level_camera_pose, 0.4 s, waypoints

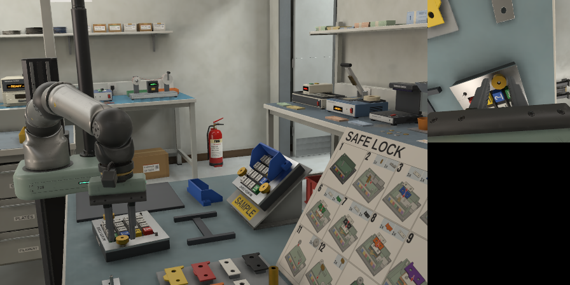R -202 376 868, 0 100 0, -99 0 -15, 31. Base. Camera 428, -1 21 98, 100 3 0
R449594467500600500401500485031 B500500500

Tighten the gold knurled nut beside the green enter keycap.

R449594467500600500450500414031
